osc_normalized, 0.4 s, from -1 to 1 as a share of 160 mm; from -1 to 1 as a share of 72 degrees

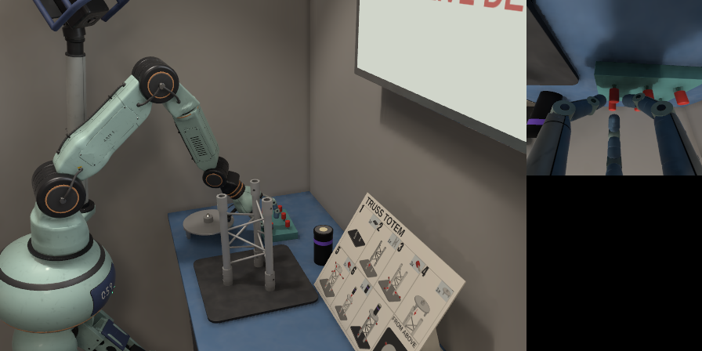R 467 327 67, 59 25 -76, 0 95 32, 28, tips 0 -22 146, 19 11 146, -19 11 147. Base. Camera 678 -1106 858, -14 90 -40, 99 14 -4

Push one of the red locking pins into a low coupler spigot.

[-0.001, 0.000, -0.071, 0.000, 0.000, 0.000, 0.60, 0.000, 0.000, 0.000, 0.000, 0.000, 0.000, 0.000, 0.000, 0.000, 0.000, 0.000, 0.000]
